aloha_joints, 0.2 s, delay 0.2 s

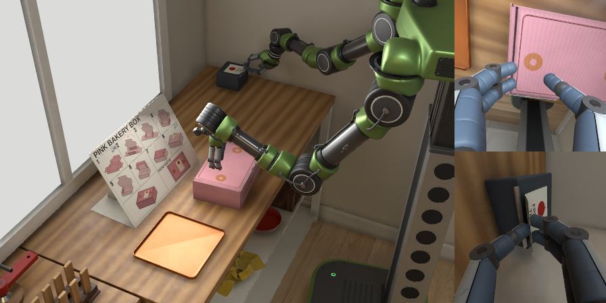R joints 45 42 45 10 -74 -36, 669 -687 102, 82 -15 -55, 54 -10 83, 0, tips 0 -9 146, 12 7 148, -12 7 147. L joints -8 26 91 42 -106 112, 594 75 163, 0 0 -100, -3 -100 0, 34, tips 0 26 145, 12 -25 147, -12 -25 147. Torso joints 627. Base. Camera 163 1589 1414, 20 -77 -61, -97 -26 0
[-0.141, 0.445, 1.595, 0.730, -1.853, 1.962, 0.27, 0.000, 0.026, 0.145, 0.012, -0.025, 0.147, -0.012, -0.025, 0.147, 0.783, 0.741, 0.791, 0.171, -1.292, -0.635, 0.00, 0.000, -0.009, 0.146, 0.012, 0.007, 0.148, -0.012, 0.007, 0.147, 0.627, 0.000, 0.000, 0.000]

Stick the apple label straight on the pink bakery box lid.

[-0.141, 0.445, 1.595, 0.730, -1.853, 1.962, 0.26, 0.000, 0.026, 0.146, 0.012, -0.025, 0.147, -0.012, -0.025, 0.147, 0.768, 0.789, 0.818, 0.165, -1.363, -0.607, 0.00, 0.000, 0.000, 0.141, 0.012, 0.000, 0.144, -0.012, 0.001, 0.143, 0.627, 0.000, 0.000, 0.000]
